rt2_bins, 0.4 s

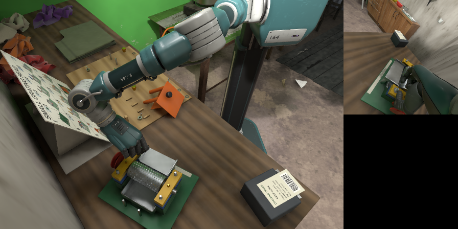R 438 -536 925, 0 1 -100, 57 82 0, 12, tips 17 28 106, 17 66 108, 7 43 74, -10 41 66, -21 39 60. Base. Camera 838 -439 1556, -64 4 -77, 8 100 -2

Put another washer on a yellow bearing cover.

0 68 126 146 128 128 151 218 128 128 128 128 128 128 128 128 128 128 128 128 128 128 128 128 128 128
